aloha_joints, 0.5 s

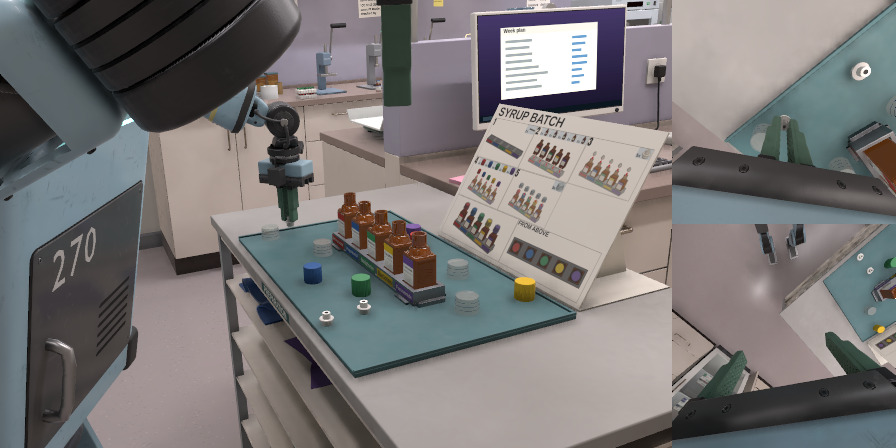R joints 126 18 -73 84 -69 115 -106, 426 -74 400, 0 0 -100, 0 100 0, 110. L joints 78 114 -90 98 -83 65 48, 189 681 50, 1 1 -100, 91 -42 1, 10. Torso joints 494. Base. Camera 424 -631 457, -10 95 -31, 100 9 -5
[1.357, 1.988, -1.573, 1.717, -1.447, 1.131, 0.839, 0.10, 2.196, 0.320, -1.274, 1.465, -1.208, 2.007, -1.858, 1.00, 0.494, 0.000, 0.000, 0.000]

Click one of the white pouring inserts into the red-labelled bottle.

[1.399, 2.009, -1.212, 1.754, -1.409, 1.521, 0.908, 0.00, 2.198, 0.319, -1.273, 1.463, -1.208, 2.008, -1.858, 1.00, 0.494, 0.000, 0.000, 0.000]
